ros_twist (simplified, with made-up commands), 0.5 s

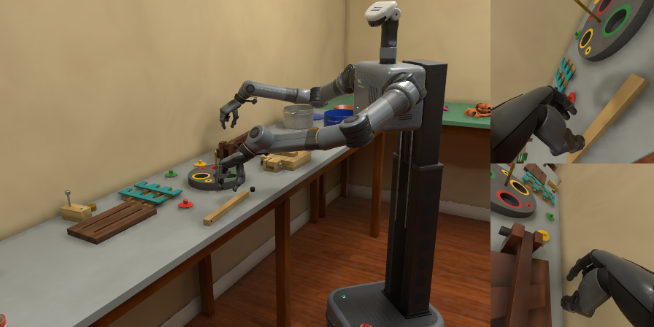R 583 -618 146, 9 -20 -98, 98 21 5, 16, tips 17 24 124, 25 69 125, 6 44 75, -13 40 66. L 720 92 90, 29 33 -90, -75 66 0, 41, tips 17 -18 124, 26 -75 125, 6 -76 124, -13 -41 67. Base. Camera 994 1695 712, -20 -93 -31, -97 22 -4

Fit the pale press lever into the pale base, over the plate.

right_twist: {linear: {x: 0.000, y: 0.000, z: 0.000}, angular: {x: 0.00, y: 0.00, z: 0.00}}
right_gripper: {position: 0.016}
right_thumb: {thumb_x: 0.000, thumb_y: 0.000, thumb_z: 0.000}
right_index: {index_x: 0.000, index_y: 0.000, index_z: 0.000}
right_middle: {middle_x: 0.000, middle_y: 0.000, middle_z: 0.000}
right_ring: {ring_x: 0.000, ring_y: 0.000, ring_z: 0.000}
left_twist: {linear: {x: 0.003, y: 0.003, z: -0.037}, angular: {x: 0.01, y: 0.00, z: 0.00}}
left_gripper: {position: 0.041}
left_thumb: {thumb_x: 0.000, thumb_y: 0.000, thumb_z: 0.000}
left_index: {index_x: 0.000, index_y: 0.000, index_z: 0.000}
left_middle: {middle_x: 0.000, middle_y: 0.000, middle_z: 0.000}
left_ring: {ring_x: 0.000, ring_y: 0.000, ring_z: 0.000}
cmd_vel: {linear: {x: 0.000, y: 0.000}, angular: {z: 0.000}}
